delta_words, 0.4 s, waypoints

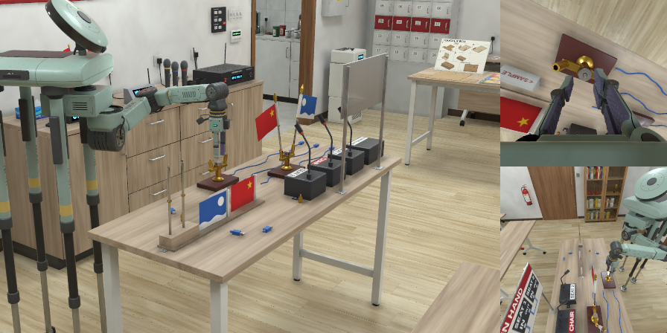R -120 704 2369, 1 100 0, 19 0 98, 35. Base. Camera 1625, 0 31 95, 100 -1 0

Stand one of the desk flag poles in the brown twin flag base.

R left 16 up 59 near 119 ccw 20 tipleft 14 B500500500
